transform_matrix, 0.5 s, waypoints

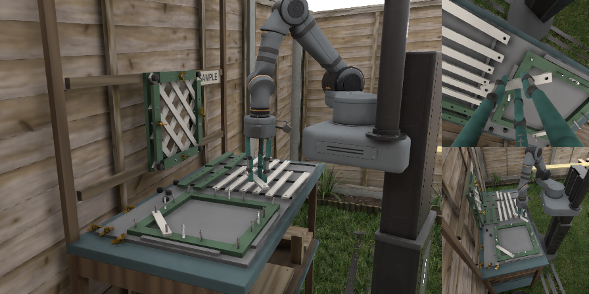R 334 86 108, 1 0 -100, -99 16 -1, 35. Base. Camera -268 1095 476, 58 -78 -22, -80 -60 -1
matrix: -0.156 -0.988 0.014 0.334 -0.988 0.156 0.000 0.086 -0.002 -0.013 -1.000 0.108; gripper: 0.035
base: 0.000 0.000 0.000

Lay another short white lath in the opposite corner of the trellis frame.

matrix: -0.047 -0.999 0.009 0.310 -0.999 0.048 0.009 0.152 -0.010 -0.008 -1.000 0.085; gripper: 0.000
